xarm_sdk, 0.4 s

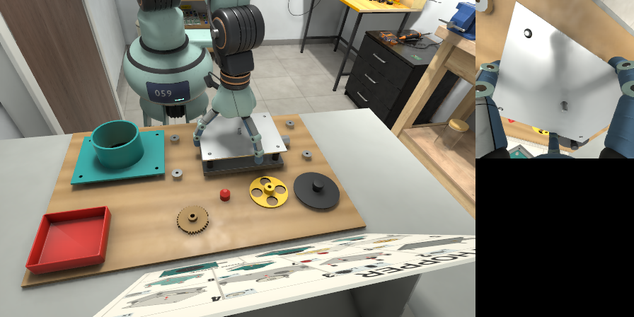R 437 174 48, 1 0 -100, -5 100 0, 142, tips 0 -83 142, 80 43 139, -80 43 139. Base. Camera 915 94 470, -69 14 -71, 15 99 5
arm.set_servo_cartesian([437.0, 174.3, 47.8, 179.8, 0.4, -177.2])
arm.set_gripper_position(850)
arm.move_thumb(0.0, -83.1, 142.4)
arm.move_index(79.6, 43.4, 138.7)
arm.move_middle(-80.1, 43.1, 138.7)
base.move(0.0, 0.0, 0.0)

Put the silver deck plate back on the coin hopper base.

arm.set_servo_cartesian([437.1, 174.3, 37.5, 179.7, 0.5, -177.3])
arm.move_thumb(0.0, -69.5, 146.6)
arm.move_index(9.7, 23.5, 142.7)
arm.move_middle(-9.2, 22.4, 142.5)
